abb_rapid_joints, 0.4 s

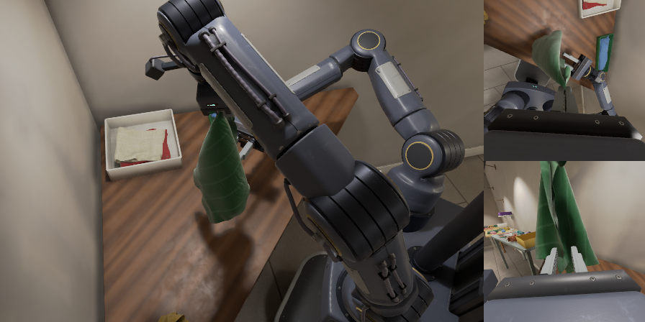R joints 31 64 54 97 37 41 -121, 488 62 231, -2 100 0, 100 2 0, 26. L joints -13 25 12 54 -4 105 51, 469 109 442, -6 -34 -94, 45 -85 27, 2. Torso joints 461. Base. Camera 225 520 889, 28 -55 -78, -87 -50 4
T_ROB_R: MoveAbsJ [31.4,64.1,53.9,96.6,37.4,41.0,-120.7], vmax, fine, tool0;
T_ROB_R: g_MoveTo 26.2;
T_ROB_L: MoveAbsJ [-13.3,24.8,12.4,53.9,-4.4,104.9,50.7], vmax, fine, tool0;
T_ROB_L: g_MoveTo 2.2;
Set_torso [460.8];
Set_base [0.0,0.0,0.0];

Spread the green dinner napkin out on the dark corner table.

T_ROB_R: MoveAbsJ [30.7,63.1,53.0,96.6,38.5,41.3,-121.4], vmax, fine, tool0;
T_ROB_R: g_MoveTo 18.2;
T_ROB_L: MoveAbsJ [-13.3,24.9,12.4,53.8,-4.4,105.0,50.7], vmax, fine, tool0;
T_ROB_L: g_MoveTo 3.5;
